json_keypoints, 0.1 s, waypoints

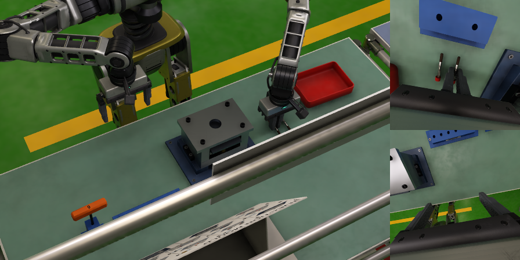R 378 -270 1143, 0 0 -100, -9 -100 0, 110. L 523 140 943, 0 0 -100, -11 -99 0, 8. Base. Camera 1295 -699 2374, -49 35 -80, 56 83 2
{"right": {"points": [378.4, -270.4, 1262.8, 383.4, -205.6, 1142.8, 372.3, -335.1, 1142.8]}, "left": {"points": [523.2, 140.1, 1062.8, 521.6, 125.6, 942.8, 524.6, 153.6, 942.7]}, "base": [0.0, 0.0, 0.000]}

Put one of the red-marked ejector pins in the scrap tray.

{"right": {"points": [378.1, -270.3, 1262.7, 383.9, -206.0, 1142.4, 372.8, -335.5, 1142.9]}, "left": {"points": [523.1, 140.1, 1063.0, 522.0, 129.6, 943.1, 524.1, 149.5, 943.0]}, "base": [0.0, 0.1, 0.001]}
